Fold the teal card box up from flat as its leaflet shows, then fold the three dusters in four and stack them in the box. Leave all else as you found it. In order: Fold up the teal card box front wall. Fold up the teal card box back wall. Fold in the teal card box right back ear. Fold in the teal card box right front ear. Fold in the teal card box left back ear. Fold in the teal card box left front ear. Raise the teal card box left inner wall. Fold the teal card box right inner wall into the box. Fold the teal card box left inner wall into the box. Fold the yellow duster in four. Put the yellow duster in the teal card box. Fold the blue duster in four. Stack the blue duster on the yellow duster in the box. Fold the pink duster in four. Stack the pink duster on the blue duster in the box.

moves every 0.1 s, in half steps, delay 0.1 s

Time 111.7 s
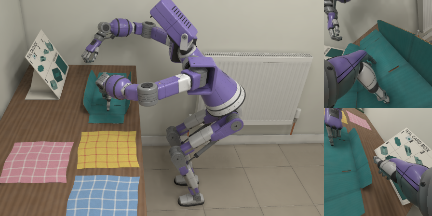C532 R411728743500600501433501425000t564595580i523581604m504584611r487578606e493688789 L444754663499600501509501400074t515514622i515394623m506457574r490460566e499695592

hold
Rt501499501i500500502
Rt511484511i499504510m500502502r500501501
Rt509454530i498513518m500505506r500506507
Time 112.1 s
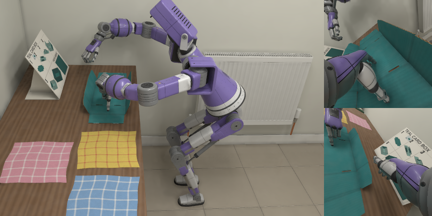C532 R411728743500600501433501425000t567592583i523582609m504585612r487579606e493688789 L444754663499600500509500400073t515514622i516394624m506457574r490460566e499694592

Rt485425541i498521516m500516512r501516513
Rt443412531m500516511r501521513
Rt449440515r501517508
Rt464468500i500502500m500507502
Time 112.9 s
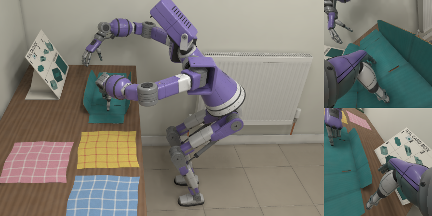C532 R411728743500600501433501425096t516488623i521606624m504606625r487606621e493688789 L444754663499600500509501400074t515514622i515394623m506457574r490460566e499694592

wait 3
R497510498
R497522498
R497536500
R497546500e506506505
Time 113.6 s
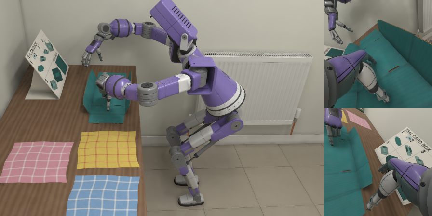C532 R411730743500600501433501425096t515488623i521605625m504606625r487607621e493689789 L444754663499600500509501400074t515514622i515394623m506457574r490460566e499694592

R497548500
R498546499
R507540500e508504509
R520528500499500502500e518496519
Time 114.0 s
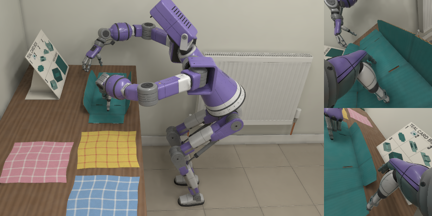C532 R411740743500600501433501425096t515488623i521605625m504606625r487607621e494691790 L444754663499600500509501400073t515514622i515394623m506457574r490460566e499695592

R533512502 Li500514504
R540506503
R544504501
R546504502500500497500i500501500
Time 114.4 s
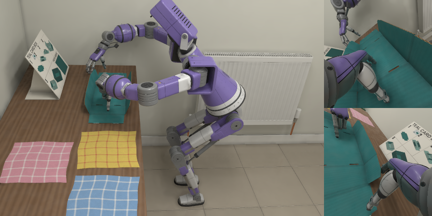C532 R417742743499600500433499426096t515488623i521605624m504606625r487607621e498690794 L444754663499600500509500400073t515514622i515395624m506457574r490460566e499694592

R546502502
R544502501
R543502492
R542502484 Li501514503
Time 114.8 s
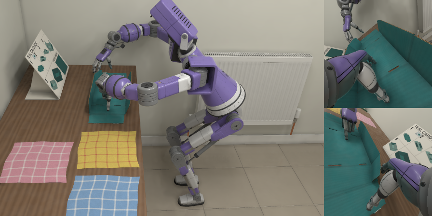C532 R429743744500600500433500426096t515488623i521607624m504606625r487607621e507689801 L444754663499600500509500400073t515514622i515395624m506457574r490460566e499694592

R537500478
R534500471
R528502466
R524502461i501499501
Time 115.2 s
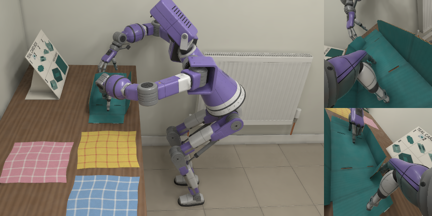C532 R436742739500600500433500426096t515488623i520607624m504606625r487607621e509689803 L444754663499600500509501400073t515514622i515395623m506457574r490460566e499694592

R518502456
R512502454e484502491
R503502452i502501500e478506486
R496502455e473498480
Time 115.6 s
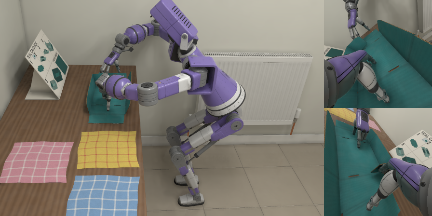C532 R441743730500600500433500426096t515488623i521603625m504606625r487607621e506689801 L444754663499600501509501400073t515514622i515395623m506457574r490460566e499695592

R490500463i501503499e478494483
R492502471 Lt500494501
R495504486 Li501514504
hold
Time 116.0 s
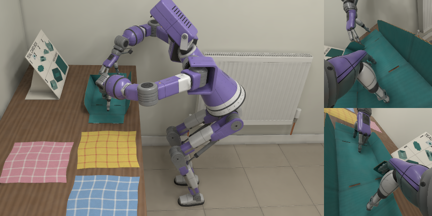C532 R440743723500600500433500426096t515488623i522605624m504606625r487607621e502688798 L444754663499600500509500400073t515514622i515395623m506457574r490460566e499694592

Ri500502499 L502528497
hold
hold
hold
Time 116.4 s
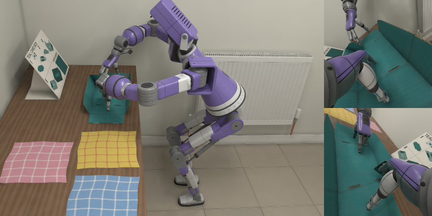C532 R439742723500600500433500426096t515488623i522606624m504606625r487607621e502688798 L444754663499600500509500400073t515514622i515395624m506457574r490460566e499694592

hold
Ri499500500
hold
hold
hold
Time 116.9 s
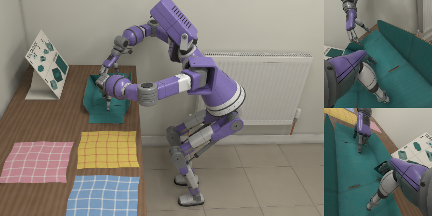C532 R440742723500600500433500426096t515488623i521606624m504606625r487607621e502688798 L444754663499600500509501400073t515514622i515395624m506457574r490460566e499694592

Ri500499500
R497502498i500498500
Ri500497501
Ri500496502
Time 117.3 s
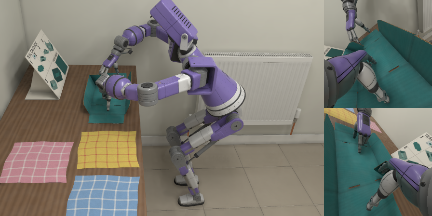C532 R439742722500600500433500426096t515488623i521604624m504606625r487607621e502688798 L444754663499600500509501400073t515514622i515395624m506457574r490460566e499695592

R497502500i500501500
Ri500503499
hold
Rm499500500
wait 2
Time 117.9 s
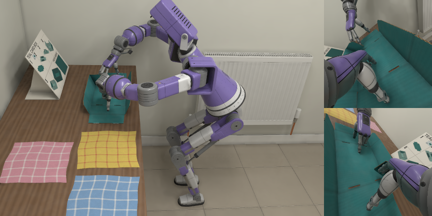C532 R439742723500600500433500426096t515487623i521603625m504606625r487607621e502688798 L444754663499600500509501400073t515514622i515395624m506457574r490460566e499695592

Ri501504499
Rm501500500
Ri501505498
hold
hold
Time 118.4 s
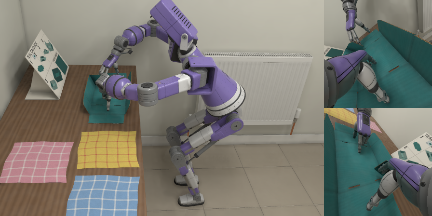C532 R439742723500600500433500426096t515487623i521606624m504606625r487607621e502688798 L444754663499600500509501400073t515514622i515395624m506457574r490460566e499695592

hold
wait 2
Ri501500500
Ri500499500
hold
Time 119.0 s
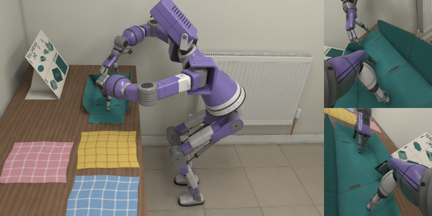C532 R439742723500600500433500426096t515488623i522607624m504606625r487607621e502688798 L444754663499600500509501400073t515514622i515395624m506457574r490460566e499695592

hold
R496502502 L501528498 B500501500
R495502506i500499500 L500528503 B500503500
R496502512i500498501 L501528508 B499506500
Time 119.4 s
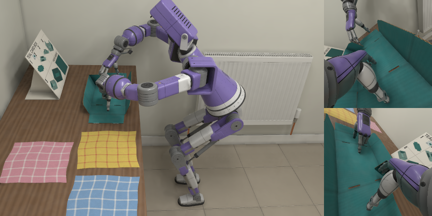C532 R439742723500600500433500425096t515488623i521605624m504606625r487607621e503688797 L444754663499600501509501400073t515514622i515395624m506457574r490460566e499695592

R495502516i500496501 L499528514 B499508500
R494502521i500495501 L498528519 B499511500
R492502524i500497501 L498528523 B499513500
R492502527i500502501 L498528526 B499514500
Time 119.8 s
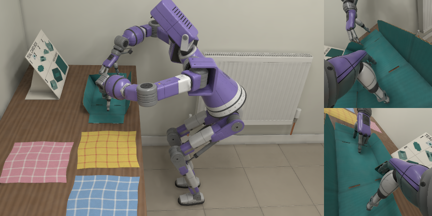C532 R439743723500600500433500426096t515488623i521600625m504606625r487607621e506688795 L444754663499600501509501400073t515514622i515396624m506457574r490460566e498695591

R493502530i500504500 L498528526 B499515500
R493502530i500505499 L497528528 B499515500
R492502527 L498528526e486502522 B499515500
R491502528i500503499 L498528526 B499515500
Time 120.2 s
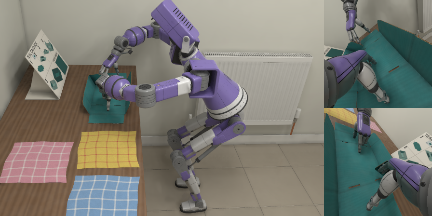C532 R439743723500600500433500426096t515487623i521604625m504606625r487607621e509689791 L444754663499600501509501400073t515514622i515396624m506457574r490460566e496694589

R494502525 L498528523 B499513500
R493502522 L498528519 B499511500
R494502518 L499528514i502513503 B499509500
R496502512 L501528508t501493502 B500507500
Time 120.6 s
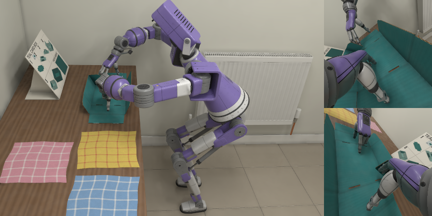C532 R439743723500600500433500426096t515487623i521606624m504606625r487607621e512689787 L444754663499600501509501400073t515514622i515395624m506457574r490460566e495694587

R496502505 L502528504
R496502502
hold
Lt500493501
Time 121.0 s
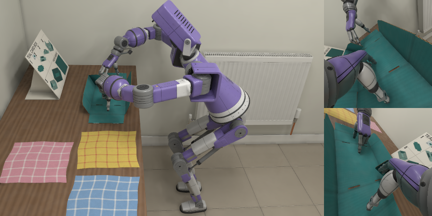C532 R439743722500600500433500426096t515487623i521606624m504606625r487607621e512689786 L444753663499600501509501400073t515514622i516396624m506457574r490460566e495694587

hold
Ri501501500
L502528497i501513503
hold
hold
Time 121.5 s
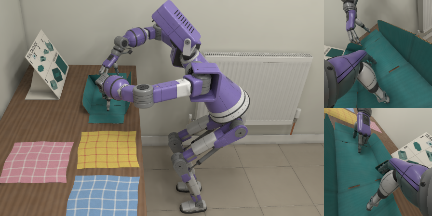C532 R439743723500600500433500426096t515487623i521605624m504606625r487607621e512689786 L444753663499600501509501400073t515514621i516395624m506457574r490460566e495694587

R502500517
R508496536i500502499
R502484557 Li500513503
R492474567
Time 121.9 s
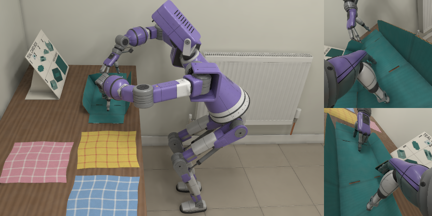C532 R441741729500600500433500426096t515487623i521604625m504606625r487607621e516689789 L444753663499600501509501400073t515514621i516395624m506457574r490460566e495694587

R485458564500498500500i500502499
R489450552500496500500
R517446538500496500500i500503499
R546452525501494498500
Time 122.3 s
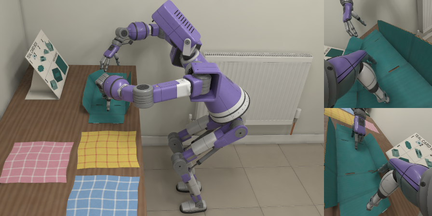C532 R440731740499600499435499424096t515487623i521602625m504606625r487607621e521688791 L444753663499600501509501400073t515514621i515395624m506457574r490460566e495694587

R568464516501494498500
R577478511501494498500
R580492507
R584500505 Lt500493501
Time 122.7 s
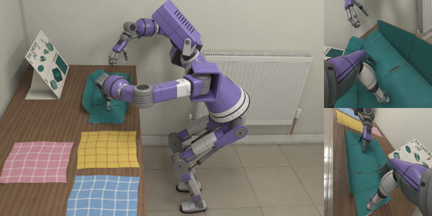C532 R454725743499600500438500422096t515487623i521605625m504606625r487607621e530688795 L444753663499600501509501400073t515514621i515395624m506457574r490460566e495694587

R582504504498498499500
R585506504498496499500 Lt499493502
R583506503e576524509
R580508503500498497500e575520504
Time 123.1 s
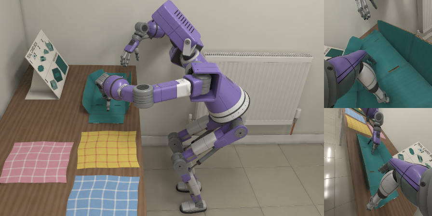C532 R474726744499600500439499421096t515487623i521605625m504606625r487607621e550695798 L444754663499600501509501400074t515515621i515396624m506457574r490460566e495694587

R578518503500498497500 Li501513503
R568530503
R543552502501498498500
R520572503
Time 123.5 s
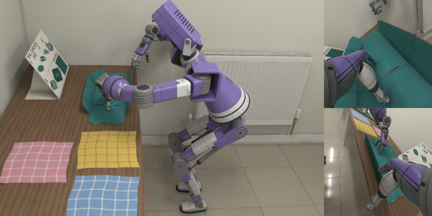C532 R489732745499600500440500420096t515487623i521605625m504606625r487607621e565700797 L444753663499600501509501400073t515515622i515396624m506457574r490460566e495694587

R504568501
R500550500
R498526499
hold
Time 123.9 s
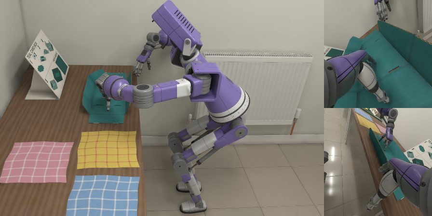C532 R490743745500600500440500420096t515487623i521605625m504606625r487607621e568701797 L444753663499600501509501400073t515514622i515396624m506457574r490460566e495694587

R497502500
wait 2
R491500498
R481500498 Li501513503
R468502499
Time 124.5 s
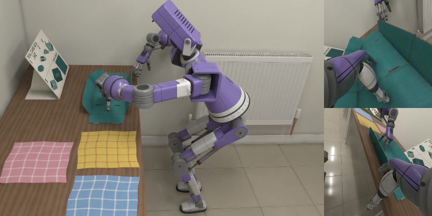C532 R488743745500600500440500420096t515487623i521605625m504606625r487607621e566701797 L444753663499600501509501400073t515514622i515396624m506457574r490460566e495694587

R458502499498498499500
R452502497
R451502496
R450500497 Lt500493501
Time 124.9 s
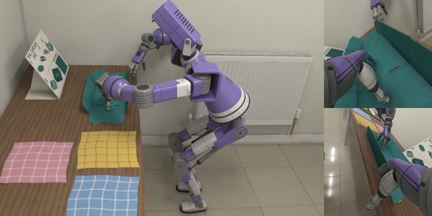C532 R479743744501600499441500419096t515487623i521605625m504606625r488606622e557698798 L444753663499600501509501400073t515514622i515396624m506457574r490460566e495694587

R450500497
R451502496r499501500
R452502491r499502500
R452500487
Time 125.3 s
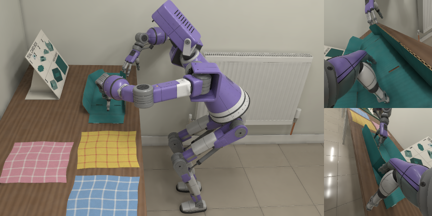C532 R469743743501600500441500419096t515487623i521605625m504606625r488606622e546695798 L444753663499600501509501400073t515514622i515395624m506457574r490460566e495694587

R455500484
R457502480m499501500r500499500
R458502476r500499500
R466502469m499502499
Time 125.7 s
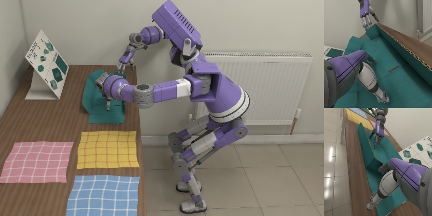C532 R461743739501600500441500419096t515487623i521605625m504605626r487607622e536692796 L444753663499600501509501400073t515514621i515395624m506457574r490460566e495694587

R476502462
R490502457
R498502453e479498492
R503502460i500503499e485500494
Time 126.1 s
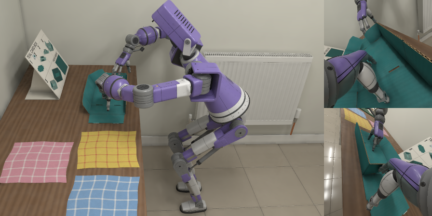C532 R458743730500600500441500419096t515487623i521604625m504607625r487607622e529690794 L444753663499600501509501400073t515514621i515396624m506457574r490460566e495694587

R506502469e491500496
R504500481i500503499e497498498
Ri501503499e501500498
hold
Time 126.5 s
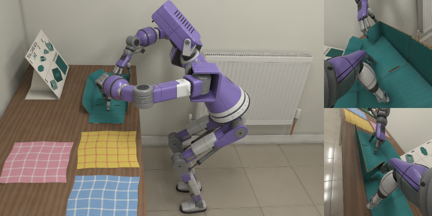C532 R459742726500600500441500419096t515487623i521606624m504607625r487607622e528690794 L444753663499600501509501400073t515514621i515395624m506457574r490460566e495694587

hold
hold
Ri501500500
hold
Ri500499500
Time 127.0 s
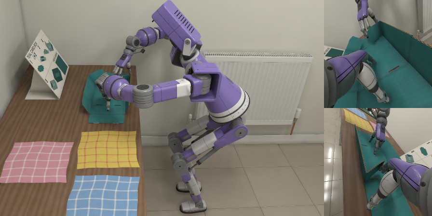C532 R459743726500600500441500419096t515488623i521607624m504607625r487607622e528690794 L444753663499600501509501400073t515514621i515395624m506457574r490460566e495694587

hold
hold
R492494514t500502501i500495502m500497501r500499500
R487482530500502500500t500507502i500488502m500491501r500493500
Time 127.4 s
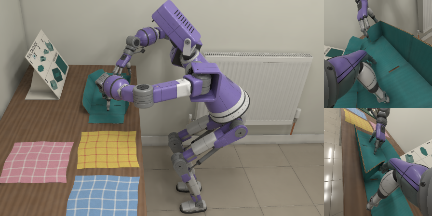C532 R459742727500600500441500419096t515488623i521605624m504606625r487606622e528690794 L444753663499600501509501400073t515514621i515395624m506457574r490460566e495694587

R488462546500504500500t500512501i500484501m500487500r500489500
R496448549500508500500t500513501m500489500r500489500
R509446534500516500500t500509500i500491500m500489500r500489500
R522452511501522498500t500507500i500495500m500488500r500489500
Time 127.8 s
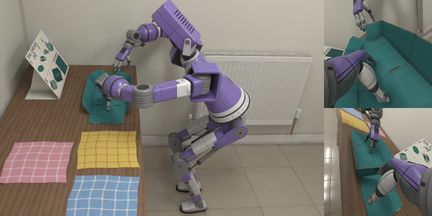C532 R459732736500600499436499424072t515502625i521588625m504591625r487593622e534690796 L444753663499600501509501400073t515514621i515396624m506457574r490460566e495694587

R534462478501528498500t500506500i500495500m500489500r500489500
R542472451500530500500t500507500i500496500m500495500r500495500 Lt499494501
R543482432500532500500t500500499i501500500m500499500r500496500
R537490428501532498500t500503500i500496500m500498500
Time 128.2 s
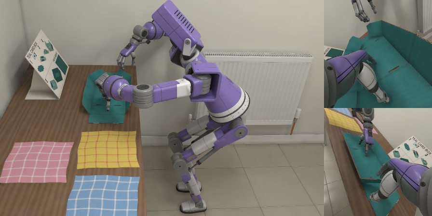C532 R467726728499600500421499439058t515509625i521583626m504582625r487583622e536690796 L444753663499600501509501400073t515514621i515395624m506457574r490460566e495694587

R525496426501532498500t500499500i500498500m500499500
R512500431498534499500t500505500m500499500e438472479
R505504434498534499500t500506500i500497500m500498500e426472469 Lt499494502
R502506434498534499500t501514499i500493499m500495499
